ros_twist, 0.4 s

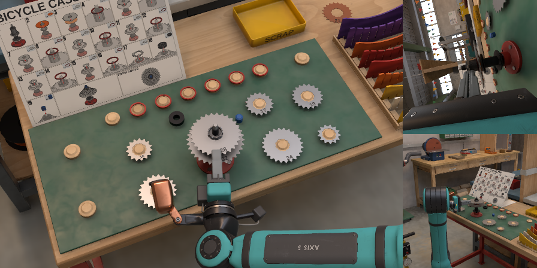R 427 255 116, 98 -21 0, 0 0 -100, 1. Camera -157 408 1143, 53 -11 -84, -24 -97 -2

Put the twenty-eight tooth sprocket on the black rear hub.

twist: {linear: {x: 0.000, y: 0.000, z: -0.021}, angular: {x: 0.00, y: 0.00, z: 0.00}}
gripper: {position: 0.000}
